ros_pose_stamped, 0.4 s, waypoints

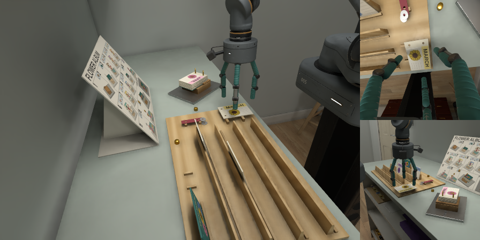R 333 -107 65, 2 8 -100, 53 -84 -6, 100. Camera 606 514 461, -9 -81 -58, -98 17 -9
pose: {position: {x: 0.3333, y: -0.1071, z: 0.0645}, orientation: {x: -0.960, y: -0.276, z: -0.023, w: 0.035}}
gripper: {position: 0.0999}

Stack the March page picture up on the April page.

pose: {position: {x: 0.3324, y: -0.1000, z: 0.0533}, orientation: {x: -0.968, y: -0.251, z: 0.000, w: -0.002}}
